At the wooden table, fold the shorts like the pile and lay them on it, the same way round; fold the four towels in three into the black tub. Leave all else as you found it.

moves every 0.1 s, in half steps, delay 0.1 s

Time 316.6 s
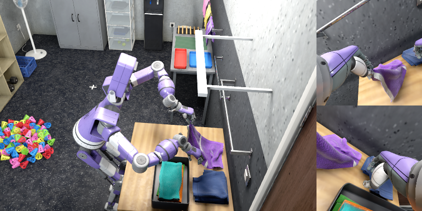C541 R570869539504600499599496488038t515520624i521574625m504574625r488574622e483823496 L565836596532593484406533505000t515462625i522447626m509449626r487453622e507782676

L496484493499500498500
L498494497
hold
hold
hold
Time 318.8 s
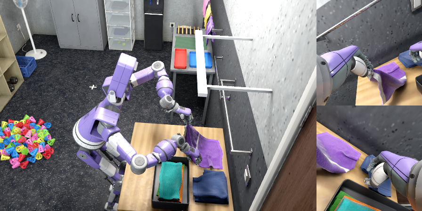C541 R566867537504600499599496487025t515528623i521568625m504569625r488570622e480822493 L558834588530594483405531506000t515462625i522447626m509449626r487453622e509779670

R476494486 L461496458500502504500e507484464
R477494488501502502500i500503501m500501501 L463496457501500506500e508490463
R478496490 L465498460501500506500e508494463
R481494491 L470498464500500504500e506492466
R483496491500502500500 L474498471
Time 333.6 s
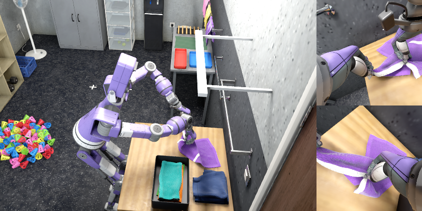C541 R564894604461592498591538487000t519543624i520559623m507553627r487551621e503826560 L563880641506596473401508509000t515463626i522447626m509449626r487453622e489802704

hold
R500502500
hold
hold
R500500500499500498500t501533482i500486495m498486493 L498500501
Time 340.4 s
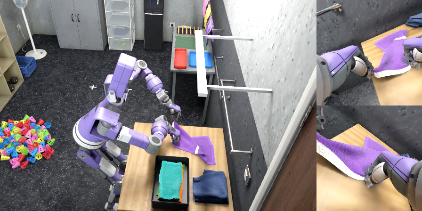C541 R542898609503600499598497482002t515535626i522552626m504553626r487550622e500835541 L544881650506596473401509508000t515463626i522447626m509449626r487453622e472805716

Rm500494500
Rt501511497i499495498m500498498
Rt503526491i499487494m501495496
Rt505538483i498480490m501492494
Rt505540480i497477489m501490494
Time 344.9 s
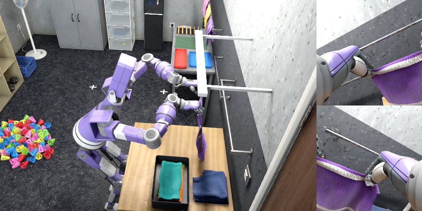C541 R577800584559580508580443481000t513538624i522551626m503551625r487547622e500792516 L582800630556580480418557498000t515462625i522446626m509448626r487453622e489781700

R502470499499502494500m502489494 L503470501500500493500
R502472499500500493500 L503472501500500493500
R501474502500500493500 L503474501499498494500
R501474502499500494500 L502474499499498494500
R500480500500502496500 L500480500
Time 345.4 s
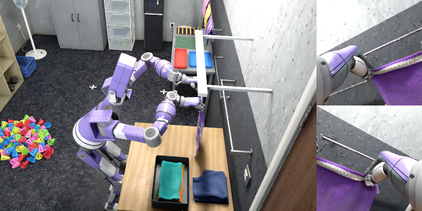C541 R578793584564577507576438481000t513538624i522551626m502551625r487547622e500790517 L583793630561577480422562497000t515462625i522446626m509448626r487453622e489779700

R500486500500502496500 L500486500500500496500
R500492500 L500492500
hold
hold
hold
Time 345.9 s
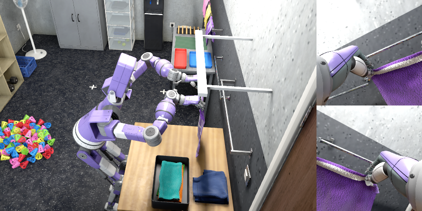C541 R578791584566575506575437480000t513538624i522551626m502551625r487547622e500789518 L583791630563575480423563497000t515462625i522446626m509448626r487453622e489779700

hold
hold
hold
hold
hold
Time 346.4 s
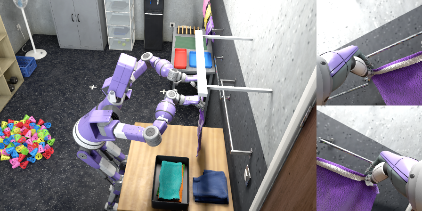C541 R578791584565575506575437480000t513538624i522551626m502551625r487547622e500789518 L583791630563575480423563497000t515462625i522446626m509448626r487453622e489779700

hold
hold
hold
hold
hold
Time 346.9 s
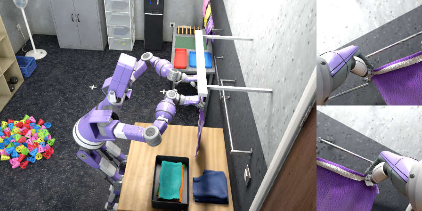C541 R578791584565575506575437480000t513538624i522551626m502551625r487547622e500789518 L583791630563575480423563497000t515462625i522446626m509448626r487453622e489779700

hold
hold
hold
hold
hold
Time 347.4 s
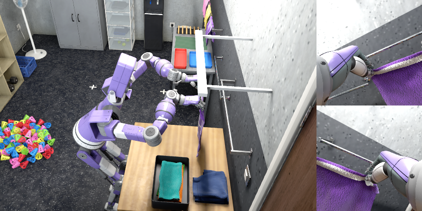C541 R578791584565575506575437480000t513538624i522551626m502551625r487547622e500789518 L583791630563575480423563497000t515462625i522446626m509448626r487453622e489779700

hold
hold
hold
hold
hold
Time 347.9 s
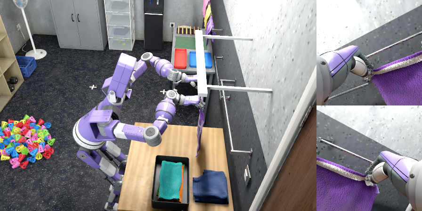C541 R578791584565575506575437480000t513538624i522551626m502551625r487547622e500789518 L583791630563575480423563497000t515462625i522446626m509448626r487453622e489779700

hold
hold
hold
hold
hold
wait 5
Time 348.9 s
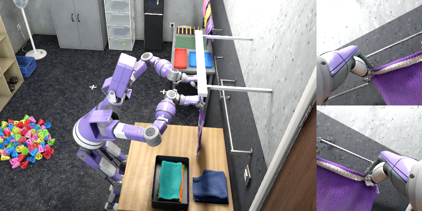C541 R578791584565575506575437480000t513538624i522551626m502551625r487547622e500789518 L583791630563575480423563497000t515462625i522446626m509448626r487453622e489779700

hold
hold
hold
R494506501499498503500 L493506500501500502500
R485514502500498504500 L485514502500500504500
R476524502500500504500 L474524503500500504500
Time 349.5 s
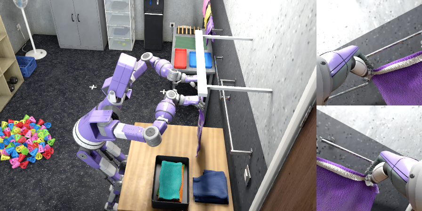C541 R576792584564576507576438481000t513538624i522551626m502551625r487547622e500790517 L581792630561576480422562498000t515462625i522446626m509448626r487453622e488779700

R469530502501500506500e497506490 L468530505500502507500
R464536502501498509500e495506487 L465536504501502509500
R463538503502498511500e496508489 L463538503501502509500
R463540503502498511500 L463540503502502511500
R463544503500498512500 L464544505502502511500
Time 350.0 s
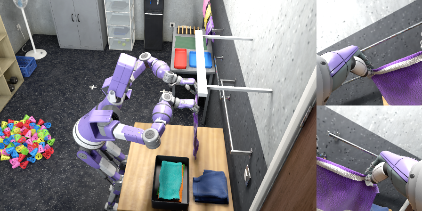C541 R567802585558581508581444481000t513538624i522551626m502551625r487547622e499792514 L572802631555581480417556499000t515462625i522446626m509448626r487453622e484782705

R464542505500498512500 L465544504502502511500
R465540504502498511500 L465542504502502511500e485506511
R465542504502498511500 L465542504503502512500
R464544502500498512500e498514492 L464542502500502512500
R465542504500498512500e498508497 L465542504500502512500
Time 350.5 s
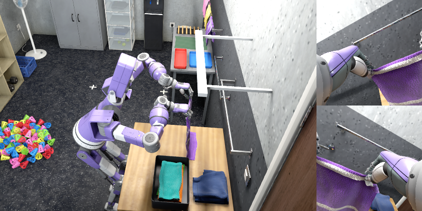C541 R557813586550586510586452482000t513538624i522551626m503551625r487547622e498797512 L562813632547586480412548501000t515462625i522447626m509448626r487453622e480785709

R465544504501498513500 L465542504503502512500
R465542504501498513500 L465542504504502514500
R464540502499498514500 L465544504504502514500
R465542504499498514500 L465544504504502514500
R465542504499498514500 L465542504504502514500
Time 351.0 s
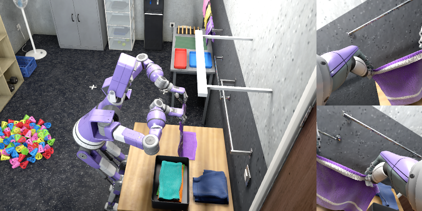C541 R547825587539591511591463484000t513538624i522551626m503551625r487547622e498801511 L552825633536591481407537504000t515462626i522447626m509448626r487453622e477788711

R465542504499498514500 L465540504504502514500
R464542502499498514500e499512498 L463542503504502514500
R465542504499498514500e500512500 L465542504504502514500
R465542504499498514500e500516500 L467542503502502515500
R465542504500496516500e498518497 L467542503502502515500
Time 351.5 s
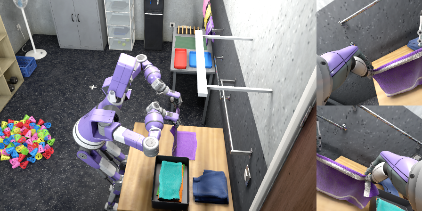C541 R537836588527596511596475486000t513538624i522551626m503551625r487547622e498806511 L542836634524596483403525506000t515463626i522447626m509449626r487453622e475791713

R467542503500498516500 L465542504504502514500
R467544503500498516500 L467544503504502514500
R468544505500498516500 L467544503503504517500
R467544503501498518500 L467544503504504519500e498504501
R467542503499498519500 L467544503504502519500
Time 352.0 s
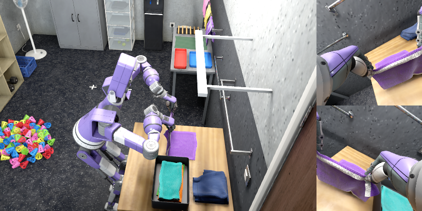C541 R528848589512599512599490488000t513538624i522551626m503551625r487547622e497812511 L533848635509599485401510509000t515463626i522447626m509449626r487453622e474794714

R467544503499498519500 L467544503504502519500
R468544505499496519500e497518499 L468544505504502519500
R468546505502496520500e495520499 L468544505504502519500
R469544502502498520500e494522497 L469544502504502519500
R469546502499498519500e496524500 L469546502504502519500
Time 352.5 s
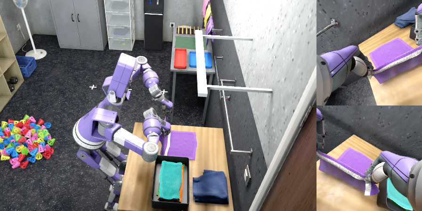C541 R518860591494599513599507490000t513538624i522551626m503551625r487547622e496818511 L523860636492599489401493511000t515463626i522447626m509449626r487453622e475796714

R470544504499498519500e495522503 L470544504504502519500
R470542504499498519500 L471542503504502519500
R471538503500498516500 L473540502503502517500
R478532501501498513500 L479532503503502512500
R487522501501498509500 L485522502501502509500
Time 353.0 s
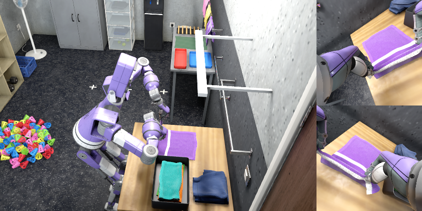C541 R510871591479597513597522492000t513538624i522550626m503551625r487547622e495824512 L516871637477597492403478513000t515463626i522447626m509449626r487453622e477798713

R493512500 L492512502
L497504502501500502500
L500500500
hold
hold
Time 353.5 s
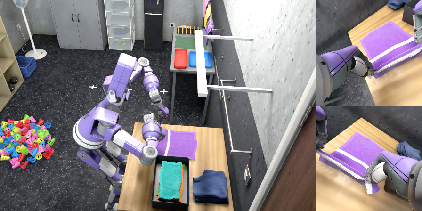C541 R509872591477597512597524492000t513538624i522550626m503551625r487547622e494825511 L514872637475597493404476513000t515463626i522447626m509449626r487453622e477798713

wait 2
R500500500
hold
R503502501501500502500 L502502499
R510508497500500504500 L510508497501500502500e516490491
R518514492499500505500 L518514494500500504500
R524520490499498505500 L526520489501502506500
R531526489500500507500 L531526489502502508500
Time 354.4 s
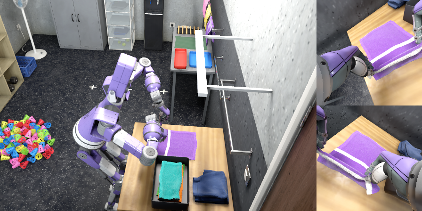C541 R513875590474596512596527492000t513538624i522550626m503551625r487547622e494825511 L518875636472596493404473513000t515463626i522447626m509449626r487453622e482797710

R535530489498500508500 L534530487504500507500
R535532489498500508500 L535532489504500507500
R533534490499498505500e501502502 L533532490503500505500
R534536491498500504500 L533534492505500504500
R533536492497500502500 L533536492
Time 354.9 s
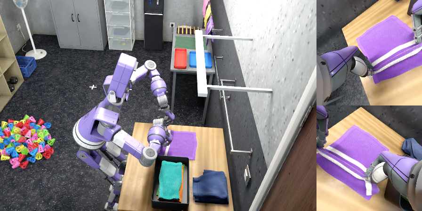C541 R522884587468594510594533492000t513538624i522550626m503551625r487547622e494827511 L526883633466594497406467512000t515463626i522447626m509449626r487453622e492798701

R531536494497500502500 L533536492504500502500
R528534493497500502500 L528536493505500501500
R525530495497500502500 L524530493e525508471
R520524495 L520524495
R512516497 L512516497502500499500
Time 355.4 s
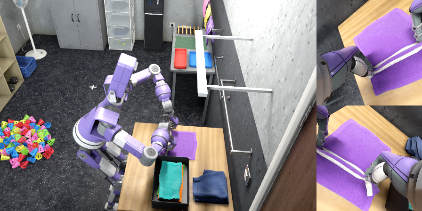C541 R529892586466594507593535491000t513538624i522550626m503551625r487547622e494829514 L534892631465594500407466511000t515463626i522447626m509449626r487453622e499801694

R506508499499500498500 L504508500
hold
hold
L500500500
R497500499 L498500501
R496500500498500497500 L491500501501500495500
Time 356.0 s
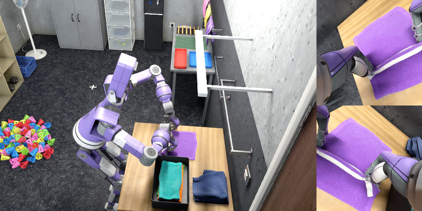C541 R529893586466594507594534491000t513538624i522550626m503551625r487547622e494830514 L534893631466594500407466511000t515463626i522447626m509449626r487453622e499802694

R496498500496500493500 L487500501502500492500
R494498501497500490500 L483500503501500490500
R494498501497500490500 L483498503503500489500
R493500500495500491500 L485498502504500491500
R496498500496500493500 L488500500502500492500
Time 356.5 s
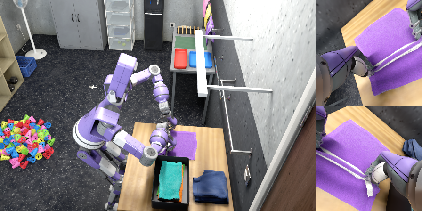C541 R528893586474596504596526490000t513538624i522550626m503551625r487547622e494830514 L530893632474597502404474510000t515463626i522447626m509449626r487453622e497803696

hold
R500500500499500498500 L498500501
hold
hold
R497500499501500497500t506534482i497480490m502491495r500501500 L498500501501500497500t504462480i498520490m496512493r500499500
